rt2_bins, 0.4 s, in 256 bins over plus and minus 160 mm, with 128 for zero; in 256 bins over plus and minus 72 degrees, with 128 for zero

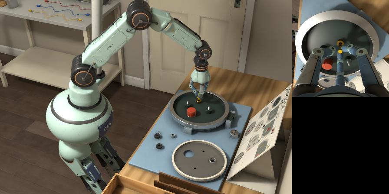R 458 263 938, -1 0 -100, 100 -5 -1, 7, tips 0 -12 146, 10 6 146, -9 5 146. Base. Camera 844 -1206 2045, -34 73 -60, 92 40 -3

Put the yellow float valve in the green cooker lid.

0 128 128 125 128 128 128 255 128 128 128 128 128 128 128 128 128 128 128 128
